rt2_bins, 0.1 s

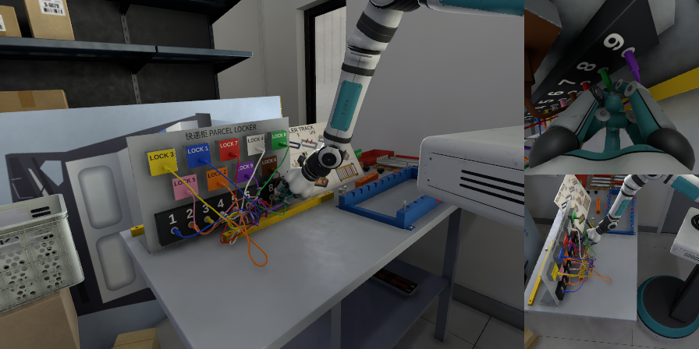R 696 244 57, 59 45 -67, -66 -21 -72, 26, tips 0 17 120, 7 1 146, -15 -21 74, 13 -15 97, -9 1 146. Base. Camera -130 504 386, 94 -23 -27, -26 -96 -7

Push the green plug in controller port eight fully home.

0 130 129 128 128 128 128 203 128 128 128 139 125 135 128 128 128 128 128 128 119 127 134 128 128 128
